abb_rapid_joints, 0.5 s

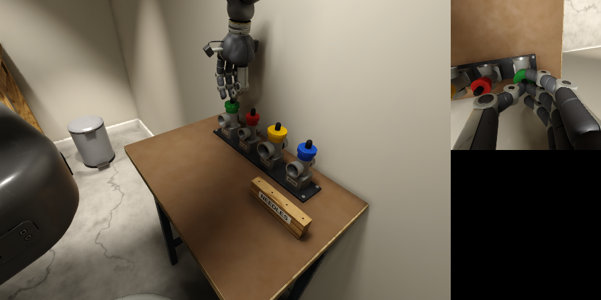R joints 4 48 15 86 -24 51 -62, 691 91 169, 5 8 -100, 47 88 9, 0, tips 0 -12 176, 30 7 178, 0 8 178, -30 7 178. Torso joints 887. Camera 118 -279 458, 65 45 -61, 58 -81 3
MoveAbsJ [3.8,48.0,15.0,86.4,-23.6,51.3,-62.5], vmax, fine, tool0;
g_MoveTo 0.0;
Set_thumb [0.0,-11.8,175.8];
Set_index [30.3,6.6,178.2];
Set_middle [0.0,7.9,177.9];
Set_ring [-30.3,7.4,177.9];
Set_torso [886.7];

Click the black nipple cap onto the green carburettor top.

MoveAbsJ [3.4,51.3,14.5,85.3,-23.6,49.2,-61.7], vmax, fine, tool0;
Set_thumb [0.0,-6.9,174.0];
Set_index [30.3,2.8,177.3];
Set_middle [0.0,4.4,177.5];
Set_ring [-30.3,5.4,176.9];
Set_torso [885.0];
